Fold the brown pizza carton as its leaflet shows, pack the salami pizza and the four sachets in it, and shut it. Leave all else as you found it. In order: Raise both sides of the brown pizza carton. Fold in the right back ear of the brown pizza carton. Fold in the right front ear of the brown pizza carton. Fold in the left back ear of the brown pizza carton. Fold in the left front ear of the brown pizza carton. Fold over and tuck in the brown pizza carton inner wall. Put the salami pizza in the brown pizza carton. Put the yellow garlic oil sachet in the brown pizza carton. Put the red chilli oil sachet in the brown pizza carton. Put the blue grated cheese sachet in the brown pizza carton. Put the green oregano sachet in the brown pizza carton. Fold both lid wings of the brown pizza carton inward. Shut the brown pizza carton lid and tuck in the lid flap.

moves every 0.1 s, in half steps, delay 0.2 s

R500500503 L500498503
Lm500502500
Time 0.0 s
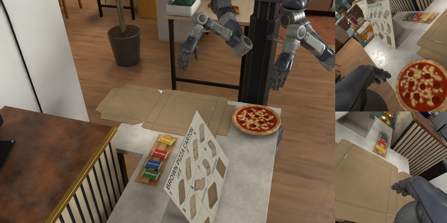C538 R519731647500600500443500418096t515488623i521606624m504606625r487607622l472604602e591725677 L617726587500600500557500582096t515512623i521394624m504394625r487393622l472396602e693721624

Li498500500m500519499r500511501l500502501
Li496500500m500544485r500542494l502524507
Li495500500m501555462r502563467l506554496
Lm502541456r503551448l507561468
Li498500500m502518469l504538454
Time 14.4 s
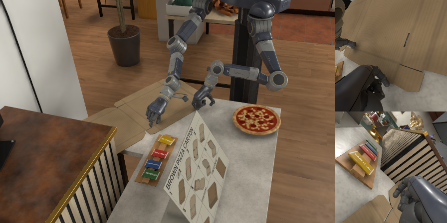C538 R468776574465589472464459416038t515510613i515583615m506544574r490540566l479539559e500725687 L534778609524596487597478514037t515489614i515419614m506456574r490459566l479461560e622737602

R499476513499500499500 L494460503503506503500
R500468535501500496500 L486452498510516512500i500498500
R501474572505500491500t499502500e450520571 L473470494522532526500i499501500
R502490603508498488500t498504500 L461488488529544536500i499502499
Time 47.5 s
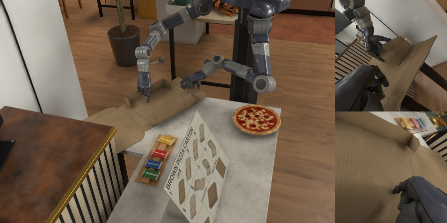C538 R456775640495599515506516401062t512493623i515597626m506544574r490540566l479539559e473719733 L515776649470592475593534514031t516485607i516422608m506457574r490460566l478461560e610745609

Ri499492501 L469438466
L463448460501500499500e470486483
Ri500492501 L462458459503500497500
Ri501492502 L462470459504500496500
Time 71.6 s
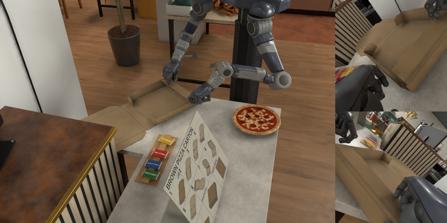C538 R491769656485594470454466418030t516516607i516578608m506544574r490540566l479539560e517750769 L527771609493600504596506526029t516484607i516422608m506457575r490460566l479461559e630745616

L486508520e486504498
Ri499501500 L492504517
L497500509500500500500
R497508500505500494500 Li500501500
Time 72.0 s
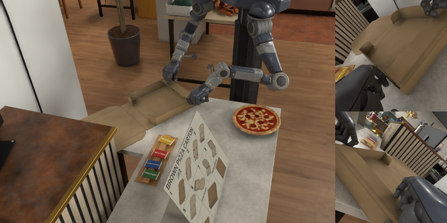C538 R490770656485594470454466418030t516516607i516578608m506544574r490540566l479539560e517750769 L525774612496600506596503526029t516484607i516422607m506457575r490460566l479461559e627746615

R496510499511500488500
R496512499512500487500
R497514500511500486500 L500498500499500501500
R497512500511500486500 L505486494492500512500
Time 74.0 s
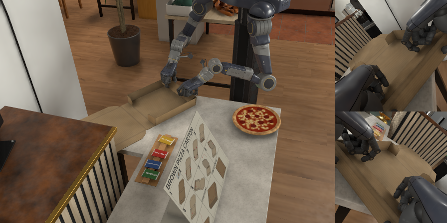C538 R490773655500598482450485415030t516516607i516578608m506544574r490540566l479539560e512751761 L511773628483598505595515526029t516484607i516422607m506457575r490460566l479461559e616757632

hold
Li500501500
R500500503500498497500t500504500i500501500 L501500501501500499500t501496500i500500501
R497504506507498490500t500505500 L500504506508500491500t501495500
R495506509514500483500 L497506509514500483500
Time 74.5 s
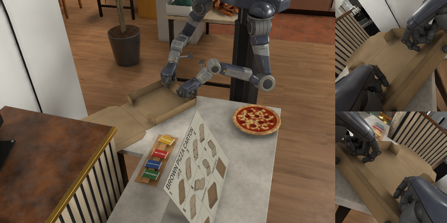C538 R490773655500598482450485415030t516516607i516578608m506544574r490540566l479539560e512751761 L511774628483599505595515526029t516484607i516422607m506457575r490460566l479461559e616757632

R497508506518500478500t500502499i501495499m500500499r500500499l500500499 L497508509516500477500t500497499i501505499m500500499
R502510504520500475500t500502499m500500498r500500498l500500498 L500510506519500474500m500500498r500500498l500500499
R504508504519500477500 L503510506519500477500m500500498
R504506504516500477500t500502499i500496499m500500498r500501498 L506506505518500478500t500498499i500503499m500500498r500500498l500499498
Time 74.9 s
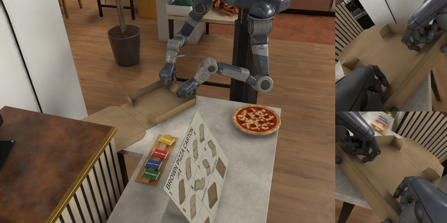C538 R490775657514599493449501414025t517520606i516577607m506544573r490540566l478539559e504749756 L511775629497599515596499527024t517479606i516423608m506457574r490460566l479461559e609753622

R506504505515500478500t500502500 L507504504516500480500t500497500r500499498
R506504505514500483500t500502500l501501499 L506504505514500483500i500502500
R507502504510500487500t500502500i500498500 L504502504510500487500i500502500
R506500503507500493500t500503499i500497500 L506502503505500491500t500497499i500503500m500500499
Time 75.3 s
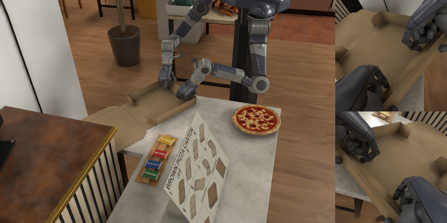C538 R491776658530595505451520415021t517522606i517573607m506544571r490541563l478539558e497746752 L512776631513595528595480525021t517477606i517426606m506456571r490459564l478460557e603750616

R507500504500500500500 L507500504500500500500t500496499i500504500l501500499
R506498505493500507500t500503500i500497500m500500499r500500499 L507498504493500507500t501496499r500500499
R506498505490500513500t500503500i500496500m500500498r500500498l500500499 L507498504490500513500t501496499i501505499
R504498504489500514500t501504500i501496499l500500498 L506498505489500514500t501495499i501505499m500500499
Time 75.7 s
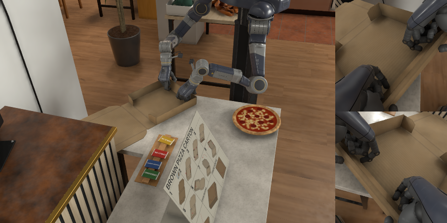C538 R492777659533594508452524416018t516524605i517571607m506544571r490541563l479540557e498746752 L513777632516594530594476525018t516475605i517428607m506456571r490459563l479460557e603750616

R506498503490500513500t501505499i501495499m500500498r500500498 L504498504490500513500t501494499i501505499
R506498503492500512500t501506499i501495499 L504498504492500512500t500493499i500505499r500500499
Rt501506498 Lt500493498i500505499m500500499l500500499
Rt501507498i501495499 Lt501491498i501505499
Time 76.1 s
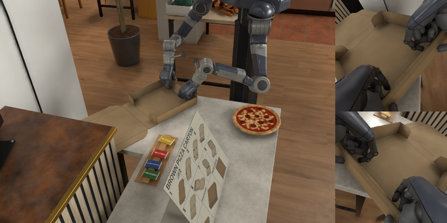C538 R493776659524597501450513414014t517527606i518567606m506544569r490541561l479540555e504749756 L514776632507597523596487526013t518473605i518433606m506456570r490459562l479460556e608753622

Rt501508498i501495499 Lt501491497i501505499
Rt501509497i501494498 Lt501490497i501506499m500501499r500500499
Rt501510497i500494498 Lt501489496i501506498m500501498
Rt501511496i500494498 Lt501488496i501507498l500500499
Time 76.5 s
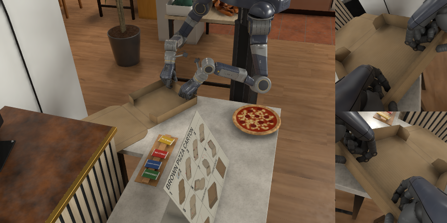C538 R493776659522597499450511414009t517530606i518563606m506545569r490541561l479540555e504749756 L514776632505597522596489527009t518470606i518437606m506455570r490459561l479460555e609754623

Rt501511496i501494499 Lt501487495i501507498
R503500500497500503500t501512495i501493498 L500500503497500503500t501486494i501507497r499499499
R503500500493500510500t501513494i501493497 L500500503492500509500i501508497
R503498500488500516500t501514494i501492496m500499498r500501499l500501499 L500498503488500516500t501486493i501508496m500501498
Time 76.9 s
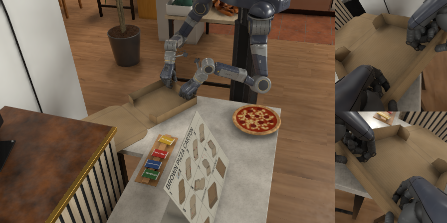C538 R493776660522597499450511414005t518532606i518560606m506545569r490541561l479540555e505750756 L514776632505597522596489527005t518468606i518440606m506455570r490459561l479460555e609754623

R503498500489500514500 L500498503489500514500t501485492r500500499l500499499
Rt502515493i502492496 Li502508496
R501500499505500491500t502516492i502491496 L500500500505500491500t502483492i502509496m500501498
R501502499516500480500r500500499 L500502500516500480500i502510496
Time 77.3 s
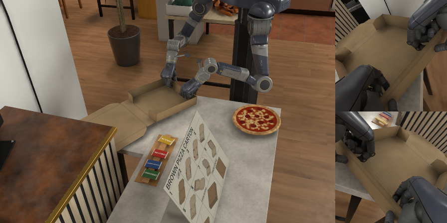C538 R492776660514599493449501414003t518534605i519558605m506545569r490542560l478541554e510751759 L514776632497599515596499527003t518466605i519442605m506455569r490459560l478459554e612756629

R503502497515500481500t502517492i502490495l500500499 L499502501514500483500t502482491i502511495
R504502498t501517491i501489494 L500502503507500490500t502482490i502512494m500500498r500499499
R506500500495498506500t501518490i501488494m500500498 L502500507496502504500t501481489i501512493m500500497l501500499
R506498500486498517500m500500498r499500499 L502498510488502519500t500480488i499514492e526514530
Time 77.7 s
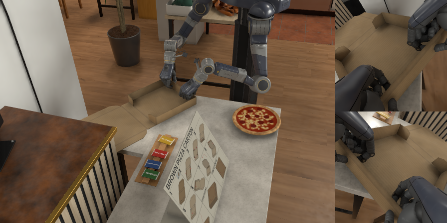C538 R492776660525597501450514415002t519534606i521558606m506545568r490542559l478541554e504749755 L514776631508597523595486527002t519465606i521442607m506455568r490459559l478459554e607753621

R506498500489500514500t501519489 L502498513491502516500t499479487i497514490m500501498r500500499e523512528
Rt501520488i501487492 Le506504511
Lt501478486i502512493m501501499
L497500503
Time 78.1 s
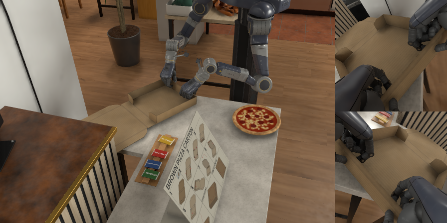C538 R492776660517598495449505414002t520534606i521558607m506546568r490542558l478541553e509751757 L514776632500598518596495528002t520466606i519443606m506454566r490458558l479459553e611755626

Rt501521487i501486491m500500498r500501499l501500499 L499500504500502500500i503513492m500501498r500499499l500499499
R508500497503506497500r500501498 L499502507501506496500t500479486i500513491r500499498
R506500497505512491500t501518489i501488493m500500497l500501498 L499502507504508493500t500481488i500511493
R504502498507516490500t501517490i502490494 L499502504508510491500t501483489i502509495l500500499
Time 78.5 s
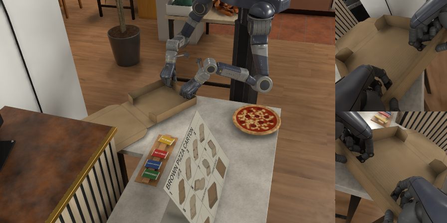C538 R492776660517598495448505415002t519534606i519557606m506546568r490542558l478541553e509751757 L514776631500598519596495527002t520465607i519443606m506454566r490457558l479459552e610754624

R504502498508518491500t502516491i502492495r500500499 L500502506508510491500t500484490i501508496
R504502498508518494500t502515491 L500504506507510490500t500485491i501507497m501500498
R504502498507516496500t502515492i501494497 L502504507505508491500
R504504498507512496500t502515492 L502506507507508493500i501507498m500501498
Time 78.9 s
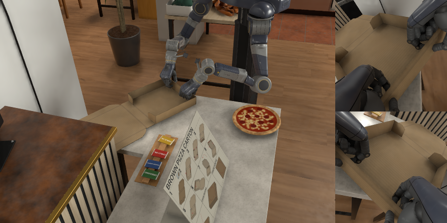C538 R492776660524597499439514422002t518534606i519556606m506547566r490544557l478542551e507752753 L514776631508597523597487521002t520465606i519442606m506454565r490457556l478458551e607752619

R504504498506510497500m501499498 L502506507505506494500t500486492i501507498
Rt502514492i501496498
R504504498500504500500 Li501506499
hold
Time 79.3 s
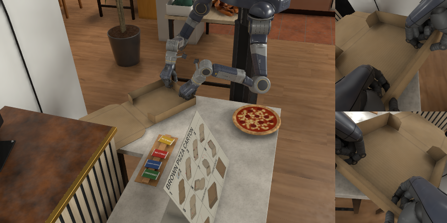C538 R493776660527596501434520428002t518534606i519555605m506547566r489544556l478542551e506752751 L514776631512596526597483516002t520465606i519442605m506454564r490457556l478458551e606750617

hold
hold
R503502497t503521487i502491495 L503504508503502497500t499493496i500503499
Rt504526483i503487492 L503504508503502494500t501500500i500501500
Rt503526482i501485490 L502504507503502494500t500502500i500499500
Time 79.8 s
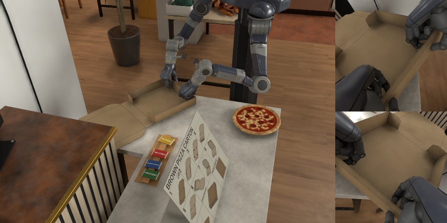C538 R492776660528596501433520428003t518534606i521556606m507547565r490544556l478542551e506752751 L514776631513595527597482516002t520465606i519441606m506454564r490457556l478458551e606750617

Rt503526481 L502500507t500503501i500498500
Ri502486492 L502480504497502503500t500504500i500496500m500500501
R504500498t504526482i503487492 L504458501493506510500t499508500i499492501m500500502r500501502l500501501
L507450498489510514500t497514500i497484501m500501507r500502504l501503503
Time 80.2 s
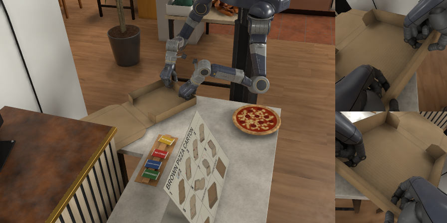C538 R493777660528596501434520428002t518534607i519555605m507547565r490544556l478542551e506752751 L514775632515595527597481515007t520469607i519439606m506455563r490457556l478458551e604750616

L511452497488518516500t495517508i497476514m500502508r500501503l501502505
Rt503526481 L522458494486532515500t497518515i498480519m500501507r500501506l500501503
L531464491482544513500t499515515m500500504l500500502e525484477
L538468489481554512500t502510509i500495505r500501505l500500502e529478472
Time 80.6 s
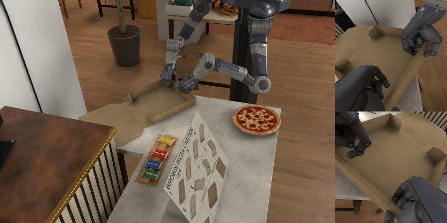C538 R493776660528596500433519428002t519534607i519555605m507547565r490543556l478542551e506752751 L516765631507598517600493501037t516487615i515414620m506457572r490459561l479461555e607749614

L539474490482556510500t500504504m500500502r500500502e526480475
L527484495489536506500t500502501i500499500m500500501r500500502l500500502
L510494498496512502500
Lt498501499l500500502
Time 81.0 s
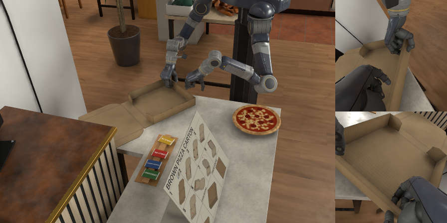C538 R493776660528596500433519428002t519534607i519555605m507547565r490543556l478542551e506752751 L523760629503600503594498467049t517497625i515409625m506456574r490460565l478461557e612745609

L500500500500500500500t498500500
hold
Ll501500501
hold
L500506500
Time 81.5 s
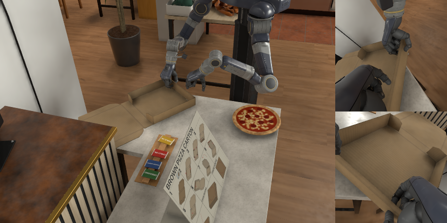C538 R493776660528596500433519428002t519534607i519555605m507547565r490543556l478542551e506752751 L523759628503600502594498466049t515497624i515410625m506456574r490460566l479461559e612745609

L499514499500502500500
L497518497
L497518497500502500500
L499516499
L500516500
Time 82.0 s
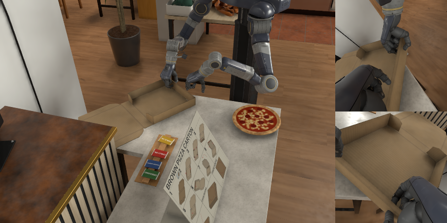C538 R493776660528596500433519428002t519534607i519555605m507547565r490543556l478542551e506752751 L522763628503600502594498465049t515497624i515410625m506456574r490460566l479461560e613746610

L501522501
L503528500i500499500
Rt503526480i503487493 L501528499
Li500498501
